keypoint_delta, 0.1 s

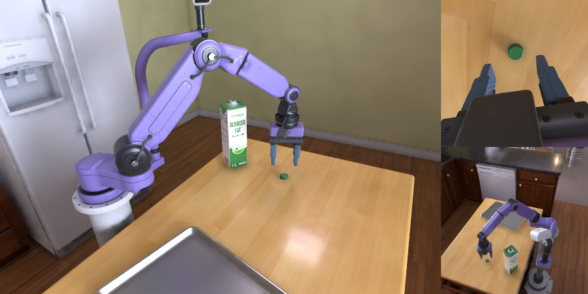R 175 456 759, 0 100 0, 99 0 -16, 58. Camera 521, -3 46 89, 100 6 0

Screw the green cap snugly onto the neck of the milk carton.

R499500500506500500496500501
